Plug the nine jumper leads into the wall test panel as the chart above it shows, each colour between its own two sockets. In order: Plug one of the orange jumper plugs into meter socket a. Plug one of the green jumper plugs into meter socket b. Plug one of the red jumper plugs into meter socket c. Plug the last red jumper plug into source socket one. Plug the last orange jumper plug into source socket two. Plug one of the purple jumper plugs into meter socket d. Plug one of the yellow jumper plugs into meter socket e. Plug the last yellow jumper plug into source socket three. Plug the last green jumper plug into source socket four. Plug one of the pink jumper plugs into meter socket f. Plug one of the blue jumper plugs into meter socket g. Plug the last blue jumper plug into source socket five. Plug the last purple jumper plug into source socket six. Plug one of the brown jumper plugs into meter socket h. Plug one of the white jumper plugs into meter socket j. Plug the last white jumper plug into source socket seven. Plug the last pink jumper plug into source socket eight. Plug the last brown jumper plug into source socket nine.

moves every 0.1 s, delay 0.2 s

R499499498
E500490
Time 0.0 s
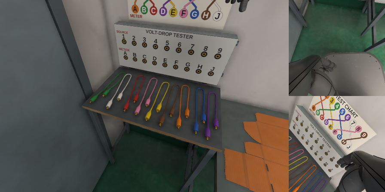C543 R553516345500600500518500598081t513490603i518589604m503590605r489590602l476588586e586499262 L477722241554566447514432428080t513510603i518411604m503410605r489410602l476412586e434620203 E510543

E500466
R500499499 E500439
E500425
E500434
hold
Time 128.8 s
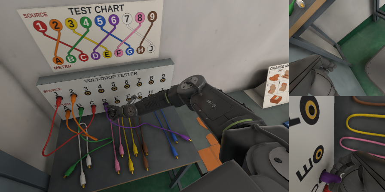C547 R447650365408492537491600500016t512525604i522553605m509554605r491536547l482535543e541581326 L441695220509594466537466414080t513510603i518411604m503410605r489410602l476412586e468606156 E474547

Rt500493500i500506500m500506499r500500501l500500501
Ri500508500m498507499r500499504l501498503
Rt500496500i497508500m497504500r500499503l500499503
Ri497502500m497500500r500499505l501498505
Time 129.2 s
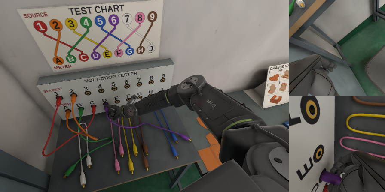C547 R447650365408491537491600500025t512521604i523557605m509559605r491536548l481535544e541581326 L440696220509594466537466414080t513510603i518411604m503410605r489410602l476412586e468606156 E474547

R503499499i498499500r500500503
R510497498m499499500
R519492499r500500502l500500502
R529481499l500500501
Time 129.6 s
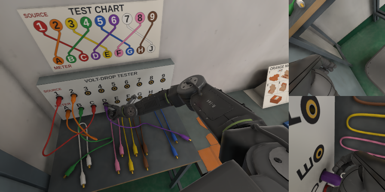C547 R447650365408492537491600500030t512518604i520561605m506560605r491535553l482533549e541581326 L441696220509594467537466414080t513510603i518411604m503410605r489410602l476412586e468606156 E474547

R537468499502497500500
R539456499507489499500r500499501
R537448499513480497500
R534445501518475496500
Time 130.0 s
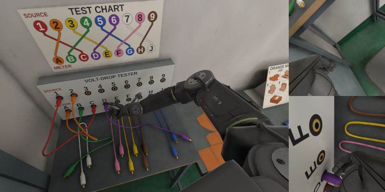C547 R456644365407492536491600501030t512518604i520560605m506560605r491535555l482533550e552574328 L441696220509594466537466414080t513510603i518411604m503410605r489410602l476412586e468606156 E474547

R533443504521473496500
R534441505524471497500
R535435504527468498500
R534435500529465500500
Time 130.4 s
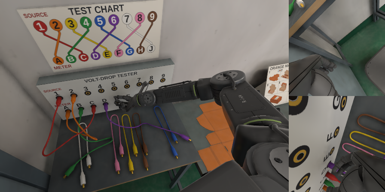C547 R465628365401491511493599515030t512518604i520560605m506560605r491534555l482533550e571578323 L440695220509594466537466414080t513510603i518411604m503410605r489410602l476412586e467606156 E474547

R532438497530464501500
R529448493531464502500
R526458490531464503500
R522471486532464504500
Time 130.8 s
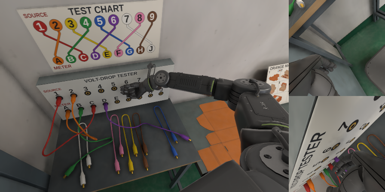C547 R475610364403495475485591540030t512518604i520560605m506560605r491534555l482533550e579577319 L440695220509594466537466414080t513510603i518411604m503410605r489410602l476412586e467606156 E474547

R519483482532464505500
R516496477532465505500
R514508473532466505500e499505499
R511518470532466506500
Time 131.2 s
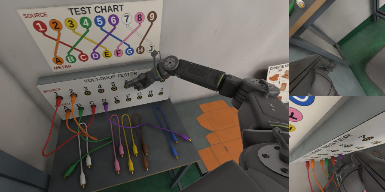C547 R482601359420507441464573558030t512518604i520560605m506560605r491534555l482533550e581577318 L440695220509594466537466414080t513510603i518411604m503410605r489410602l476412586e467606156 E474547

R508526467532466506500
R506531465532466506500
R504534464532466506500
R502536462531466506500
